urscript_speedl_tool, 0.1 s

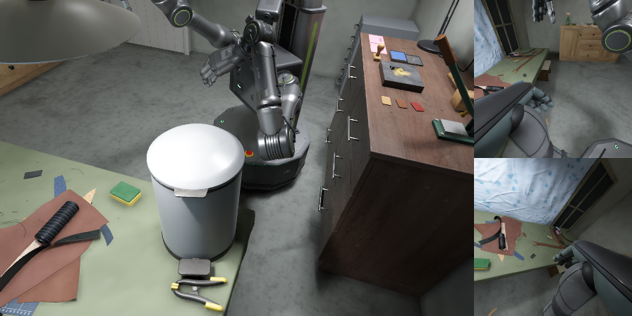R -400 326 1017, 0 100 0, -88 0 -48, 114, tips 18 -13 147, 25 124 148, 5 125 149, -15 125 145, -33 123 122. L -22 496 999, 2 85 52, 99 -10 13, 96, tips 18 1 148, 25 -113 149, 5 -113 149, -15 -113 145, -32 -113 128. Camera 856, 4 68 74, 100 -6 0

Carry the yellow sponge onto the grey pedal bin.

speedl(in_tool([0.000, 0.000, 0.000, 0.00, 0.00, 0.00]), a=5) # right
rq_move(0) # right
set_thumb([0.000, 0.000, 0.000]) # right
set_index([0.000, 0.000, 0.000]) # right
set_middle([0.000, 0.000, 0.000]) # right
set_ring([0.000, 0.000, 0.000]) # right
set_little([0.000, 0.000, 0.000]) # right
speedl(in_tool([-0.102, -0.210, 0.057, 0.39, -0.05, -0.15]), a=5) # left
rq_move(40) # left
set_thumb([0.000, 0.000, 0.000]) # left
set_index([0.000, 0.000, 0.000]) # left
set_middle([0.000, 0.000, 0.000]) # left
set_ring([0.000, 0.000, 0.000]) # left
set_little([0.000, 0.000, 0.000]) # left
